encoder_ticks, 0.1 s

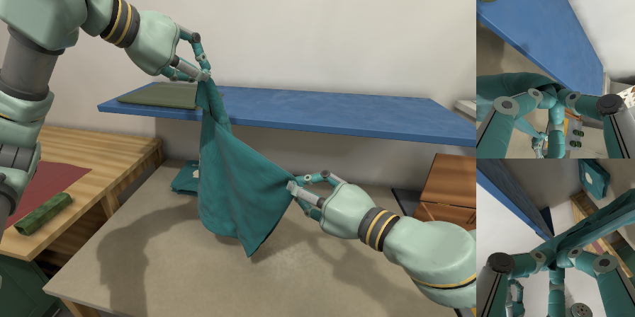R joints 101 44 -107 139 14 -55 -8, 491 -3 331, 67 72 -17, -69 53 -49, 0, tips 0 -10 144, 5 4 141, -6 5 142. L joints 95 46 -38 108 115 -111 -108, 549 206 530, 74 -43 -51, 51 -13 85, 0, tips 0 10 144, 5 -5 142, -5 -2 141. Torso joints 361. Base. Head 14 32. Camera 113 23 618, 82 21 -53, 25 -97 0
3194,2543,835,3634,2212,1426,1957,0,0,-10,144,5,4,141,-6,5,142,3131,2569,1611,3277,3359,790,824,0,0,10,144,5,-5,142,-5,-2,141,361,0,0,2048,2212,2407

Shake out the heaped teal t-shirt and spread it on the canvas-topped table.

3330,2584,752,3632,2282,1504,1881,11,0,8,133,-14,-8,126,15,-8,126,3120,2573,1597,3315,3347,795,868,14,0,-9,132,-16,9,124,15,9,125,362,0,0,2048,2212,2407
